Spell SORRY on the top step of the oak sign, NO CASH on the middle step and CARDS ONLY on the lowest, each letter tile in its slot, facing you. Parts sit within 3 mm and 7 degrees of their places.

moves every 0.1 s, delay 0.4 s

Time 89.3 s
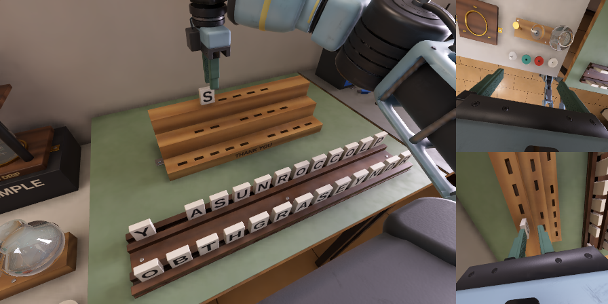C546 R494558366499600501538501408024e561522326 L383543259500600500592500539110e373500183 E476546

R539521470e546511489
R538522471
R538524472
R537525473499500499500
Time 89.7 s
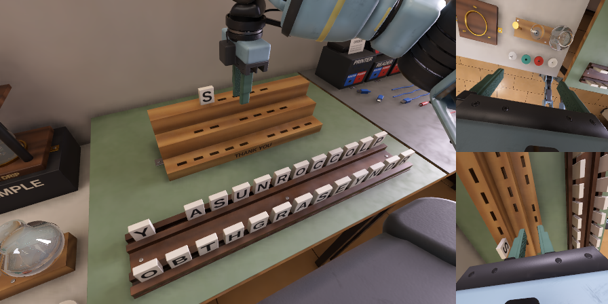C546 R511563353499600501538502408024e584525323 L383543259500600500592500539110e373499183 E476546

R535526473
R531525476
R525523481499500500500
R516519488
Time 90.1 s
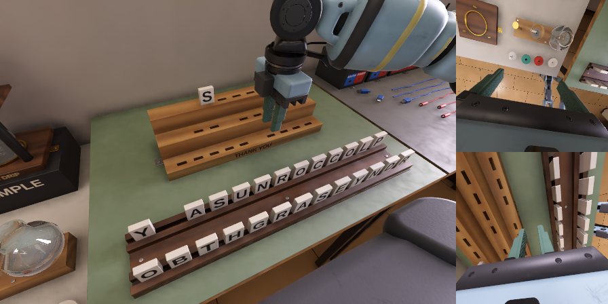C546 R528573340499600501538502408024e603531316 L383543259500600500592500539110e373499183 E476546

R509515494
R504508497
R501503499
hold
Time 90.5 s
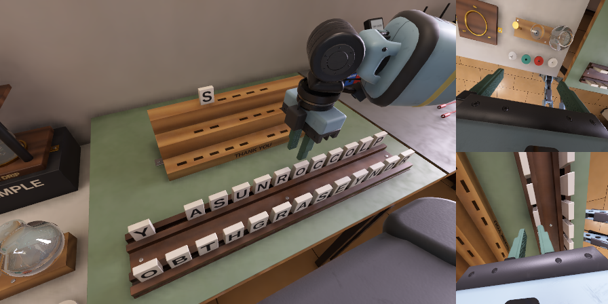C546 R540584331499600500538501408024e614537308 L383543259500600500592500539110e373499183 E476546

hold
R500510501
R500520502
R500521501
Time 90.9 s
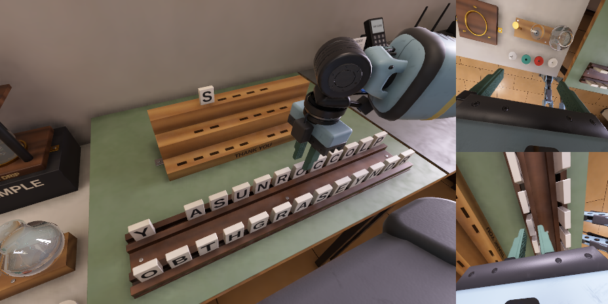C546 R541587330500600500538500408024e615537307 L383543259500600500592500539110e373499183 E476546

R500515500500500500476e500501500
R500508499
R500502500
hold
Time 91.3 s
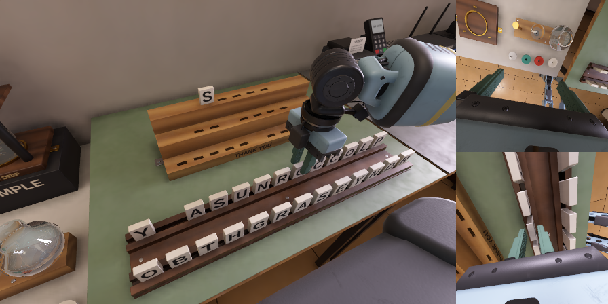C546 R541593330500600500538500408024e615540308 L383543259500600500592500539110e373499183 E476546

hold
R500484500
R498467502
R488460512
R478461522
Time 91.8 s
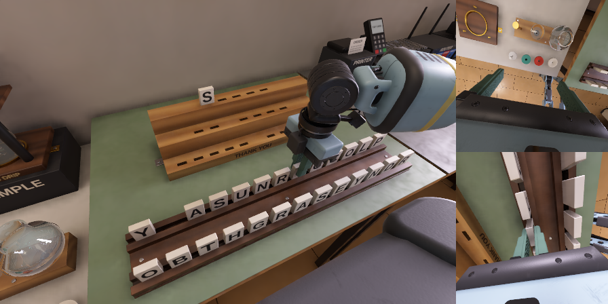C546 R541595330500600500538500408011e615540308 L383544259500600500592500539110e373500183 E476546

R470466529e466483522
R466472533e461484523
R465477535e457486520
R464480536e456489518
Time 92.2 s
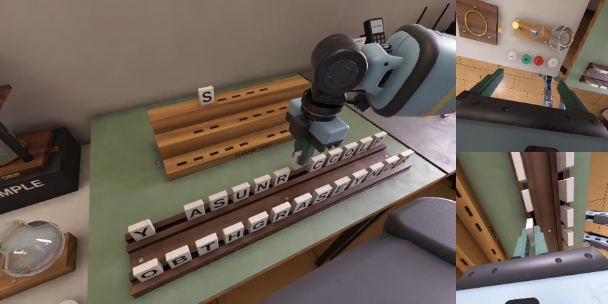C546 R538582334499600500538500408011e609535312 L383543259500600500592500539110e373500183 E476546

R463482537e454488515
R462485537
R462487538
R463490538
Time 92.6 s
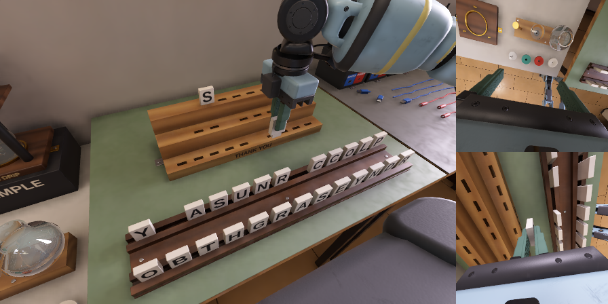C546 R524570348500600499538499408011e591528321 L383543259500600500592500539110e373499183 E476546

R466494534
R471499529
R480504521502500500500
R488508514
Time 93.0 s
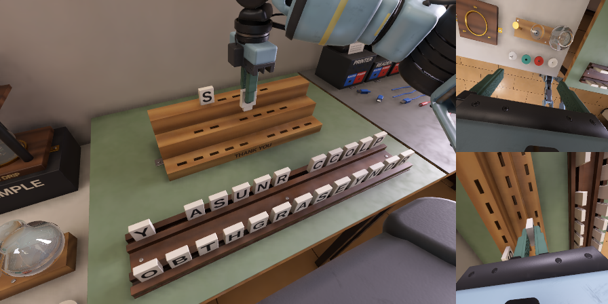C546 R507563365500600499538499408011e568525326 L383543259500600500592500539110e373499183 E476546

R495507507
hold
hold
hold
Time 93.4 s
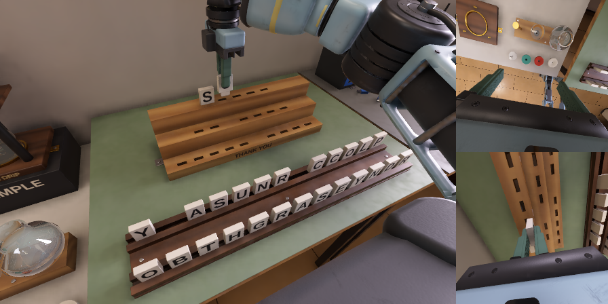C546 R497563375500600500538500408011e552525326 L383543259500600500592500539110e373499183 E476546

R500506500
R500511500
R501514500
R501513500e504502501
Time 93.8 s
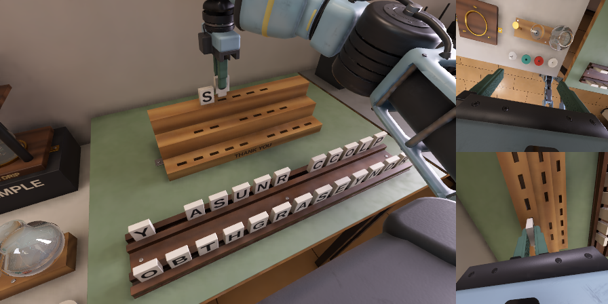C546 R496564377499600500538501408011e552525326 L383543259500600500592500539110e373499183 E476546

R500509500e501501501
hold
R500501500
hold
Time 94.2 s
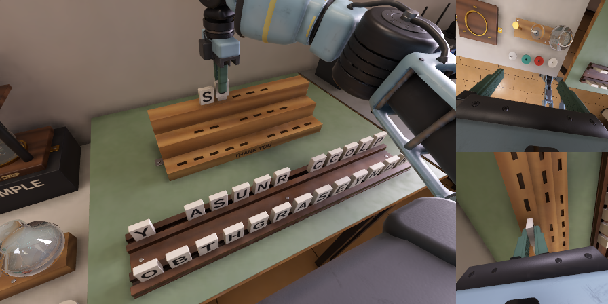C546 R496569377500600500538500408011e553527326 L383543259500600500592500539110e373499183 E476546

R500501500500500500513
hold
hold
hold
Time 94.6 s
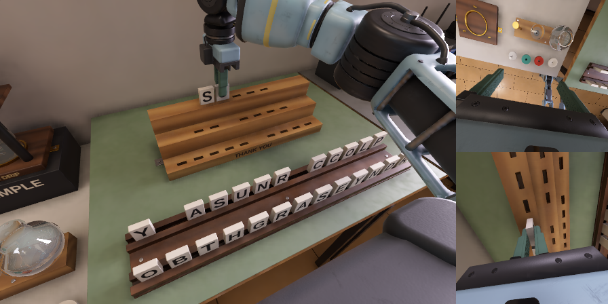C546 R496570377499600500538501408011e553527326 L383543259500600500592500539110e373499183 E476546

hold
hold
R501483500
R502468497
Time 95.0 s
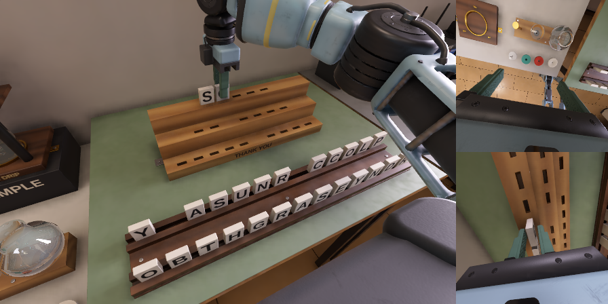C546 R496570377499600500538501408024e553527326 L383543259500600500592500539110e373499183 E476546

R510469483
R521481469e539491501
R528495462e551496499
R529507459
R528516458
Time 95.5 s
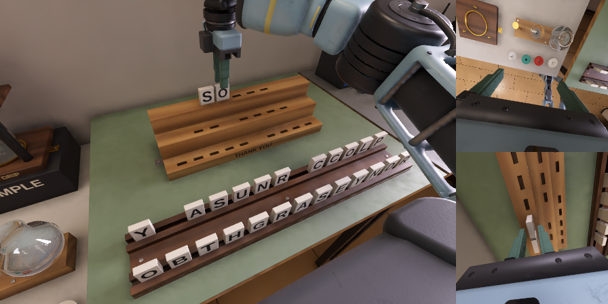C546 R497561373499600500538501408024e556523326 L383543259500600500592500539110e374499183 E476546

R527520458
R528523458
R528526459e540511489
R527528460
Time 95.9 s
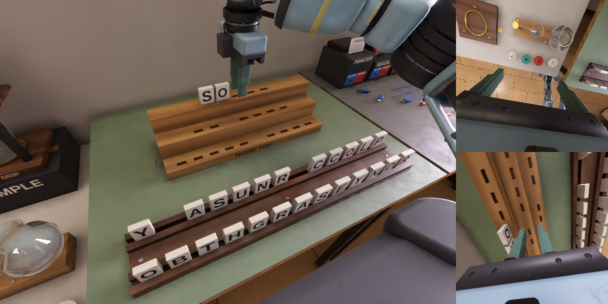C546 R509562356500600501538501408024e578524324 L383543259500600500592500539110e373499183 E476546

R526529461
R523529466
R519527472
R513523481
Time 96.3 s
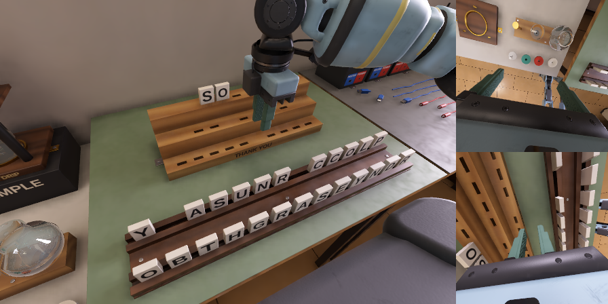C546 R521572338499600502538502408024e595529320 L383543259500600500592500539110e373499183 E476546

R507518489
R503511495
hold
hold
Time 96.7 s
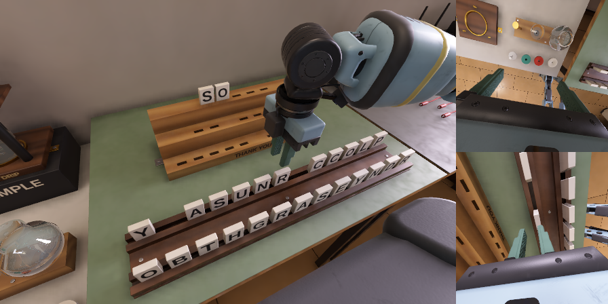C546 R529584326500600501538501408024e605535315 L383543259500600500592500539110e373499183 E476546

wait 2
R500510500
R499520500e501503500
R500520500e500504500
R500514500500500500476
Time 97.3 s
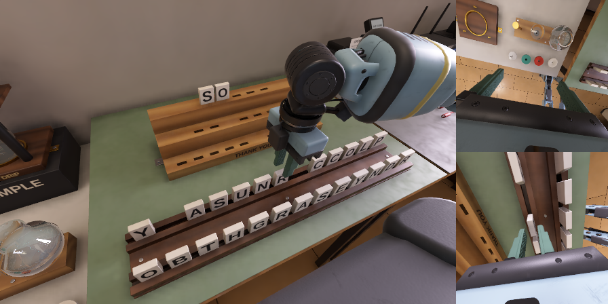C546 R530587325500600501538501408024e606536314 L383543259500600500592500539110e373499183 E476546

R500508499
R500503500
hold
hold
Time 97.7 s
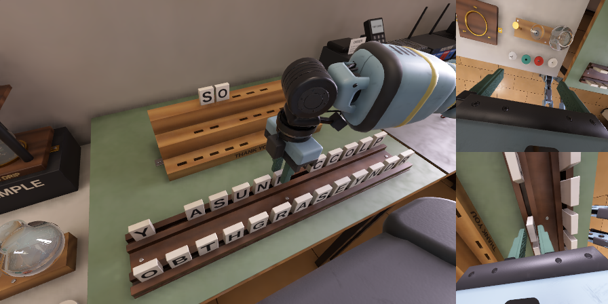C546 R529594325500600501538501408024e606539315 L383543259500600500592500539110e373500183 E476546

R500485500
R499470503
R493463515
R488464527
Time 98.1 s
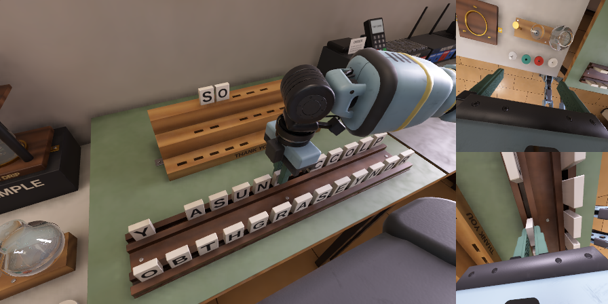C546 R529595325500600501538501408011e606539315 L383543259500600500592500539110e373499183 E476546

R484468536e477485511
R482474540e474485512
R481478542
R481480543
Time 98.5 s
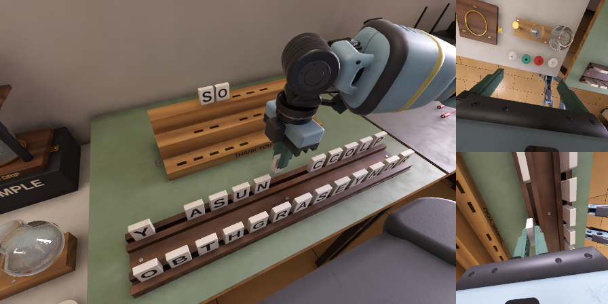C546 R527581331500600501538501408011e602534317 L383543259500600500592500539110e373499183 E476546

R481481545
R481483545
R480485545e460491508
R480488545e456488506
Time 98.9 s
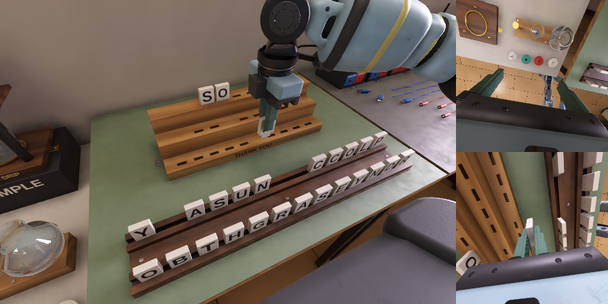C546 R519570349500600500538500408011e590529322 L383543259500600500592500539110e373499183 E476546

R482492542
R485496536
R489503525
R494507515
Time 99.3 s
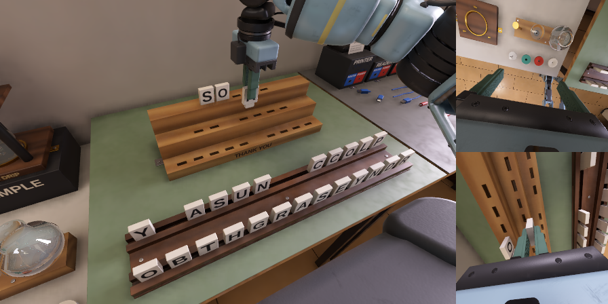C546 R511563369500600499538499408011e572525325 L383543259500600500592500539110e373499183 E476546

R498506508
hold
hold
hold
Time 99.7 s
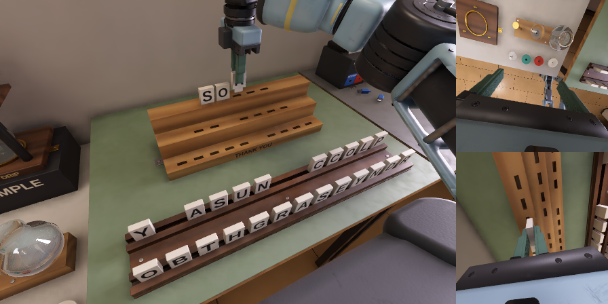C546 R506563380500600500538500408011e559524326 L383543259500600500592500539110e374499183 E476546

R500506500
R500511500
R500514500
R500514500
R500509500
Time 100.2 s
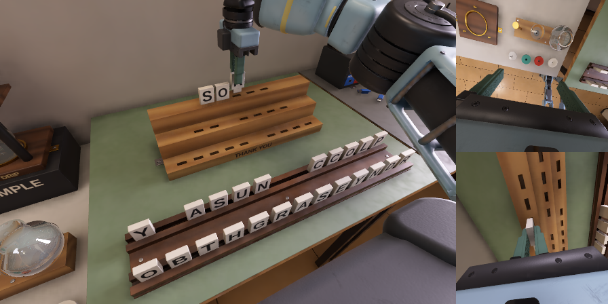C546 R506564381499600500538501408011e558525326 L383543259500600500592500539110e373499183 E476546

hold
hold
R500501500500500500513
hold
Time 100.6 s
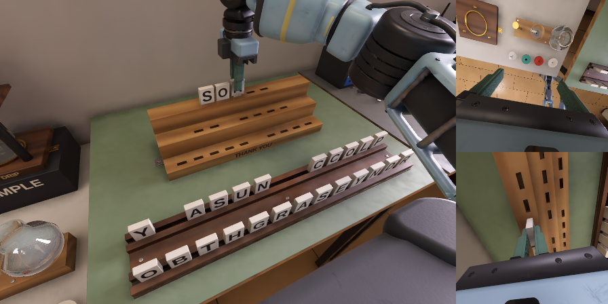C546 R506570381499600500538500408012e560528327 L383543259500600500592500539110e373499183 E476546

hold
hold
R500500500
hold
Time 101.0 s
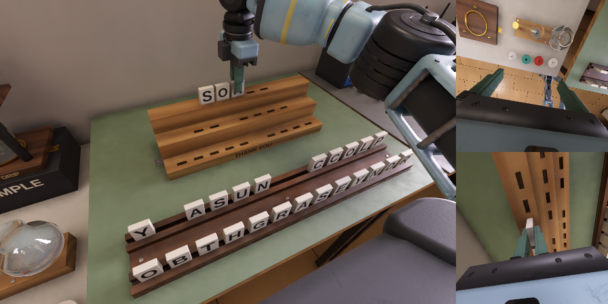C546 R506570381499600500538500408024e560528327 L383543259500600500592500539110e373499183 E476546

hold
R501483500
R505468499
R519468492e518483498
R536478485e543489496
R548489482e554496495
R551499481
